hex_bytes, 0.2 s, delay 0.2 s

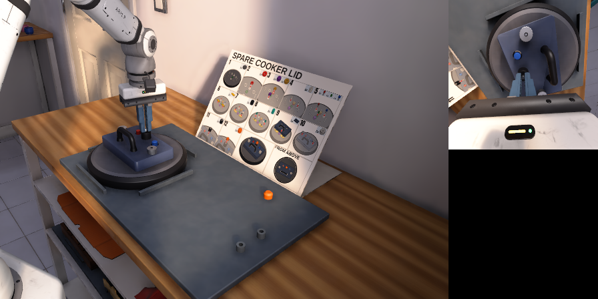R -199 441 913, -1 100 1, -87 0 -49, 7. Base. Camera 557, 1 48 87, 100 -3 0

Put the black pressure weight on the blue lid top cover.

80E803859800800800FFF800800800
